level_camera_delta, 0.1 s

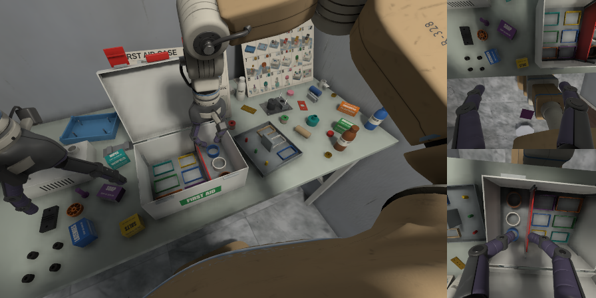R -38 393 330, 0 100 -1, -91 -1 -42, 22, tips 0 -19 146, 0 19 146. L -269 306 131, 0 100 0, 92 0 38, 126, tips 0 75 146, 0 -74 147. Base. Camera 566, 0 79 61, 100 0 0

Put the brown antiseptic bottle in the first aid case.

R551497508500492500501t500500500i500500500 L501500501500500500500 B500500500
